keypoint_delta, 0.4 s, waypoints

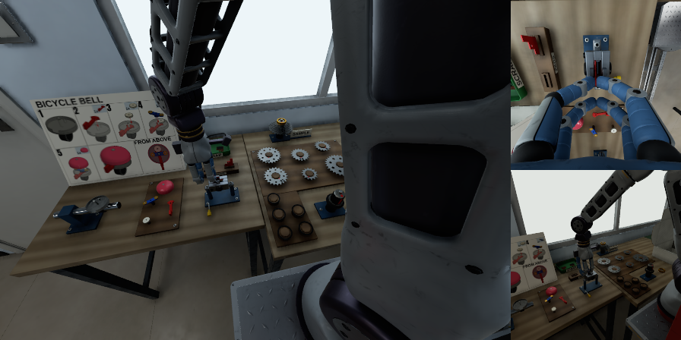R -148 393 338, 2 100 -2, 20 -2 -98, 0, tips 19 -7 146, 18 8 146, -18 7 146, -18 -6 146. Base. Camera 504, 0 73 68, 100 0 0

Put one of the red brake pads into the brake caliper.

R500501500497499511502499489t500493500i500507500m500506500r500493500 B500500500
